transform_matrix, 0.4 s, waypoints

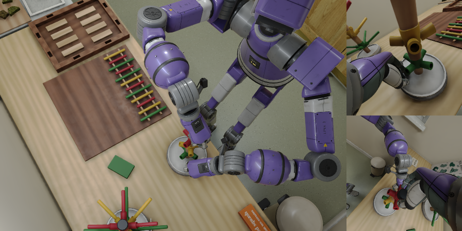R 461 64 264, -6 -18 -98, 12 97 -19, 37, tips 15 20 124, 24 72 125, 6 73 125, -10 40 66. L 476 113 42, -17 -19 -97, -85 52 4, 6, tips 15 -36 124, 24 -58 125, 6 -58 125, -10 -41 66. Base. Camera 817 237 1266, -32 -25 -92, -72 69 6
right matrix: -0.991 0.120 -0.059 0.461 0.129 0.974 -0.185 0.064 0.035 -0.191 -0.981 0.264; gripper: 0.037; thumb: 0.015 0.020 0.124; index: 0.024 0.072 0.125; middle: 0.006 0.073 0.125; ring: -0.010 0.040 0.066
left matrix: -0.493 -0.854 -0.166 0.476 -0.833 0.519 -0.195 0.113 0.252 0.042 -0.967 0.042; gripper: 0.006; thumb: 0.015 -0.036 0.124; index: 0.024 -0.058 0.125; middle: 0.006 -0.058 0.125; ring: -0.010 -0.041 0.066
base: 0.000 0.000 0.000

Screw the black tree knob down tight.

right matrix: -0.866 -0.496 0.065 0.462 -0.499 0.848 -0.181 0.064 0.035 -0.189 -0.981 0.264; thumb: 0.016 0.020 0.124; middle: 0.006 0.074 0.125; ring: -0.010 0.040 0.065
left matrix: -0.487 -0.853 -0.188 0.472 -0.834 0.518 -0.189 0.116 0.259 0.065 -0.964 0.030; gripper: 0.013; thumb: 0.015 -0.035 0.124; middle: 0.007 -0.070 0.131
